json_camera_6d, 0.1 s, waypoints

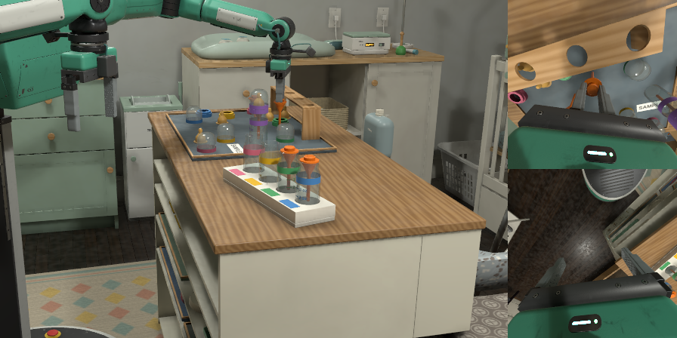R -291 -94 1252, -1 95 30, 35 -28 90, 110. L 81 -223 2143, -1 95 31, -19 30 -93, 22. Base. Camera 1385, 1 -95 -30
{"right": {"position": [-0.291, -0.094, 1.252], "rotation": [-0.937, -0.117, 0.328, 0.348, -0.276, 0.896], "gripper": 0.110}, "left": {"position": [0.081, -0.223, 2.143], "rotation": [0.981, 0.071, -0.182, -0.195, 0.300, -0.934], "gripper": 0.022}, "base": [0.000, 0.000, 0.000]}

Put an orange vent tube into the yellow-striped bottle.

{"right": {"position": [-0.291, -0.094, 1.252], "rotation": [-0.937, -0.116, 0.329, 0.348, -0.277, 0.895], "gripper": 0.110}, "left": {"position": [0.079, -0.253, 2.095], "rotation": [0.979, 0.077, -0.187, -0.201, 0.292, -0.935], "gripper": 0.020}, "base": [0.000, 0.000, -0.001]}
